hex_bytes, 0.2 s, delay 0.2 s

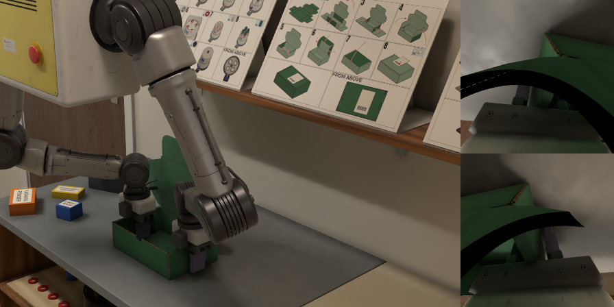R -83 835 1551, 0 100 0, 67 0 -74, 26. L -232 834 1719, 2 100 1, 67 -1 -74, 26. Base. Camera 855, 0 34 94, 100 -1 0

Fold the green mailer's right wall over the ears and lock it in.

80382280976A80E804B857FF7FE801898818801BA7800800800
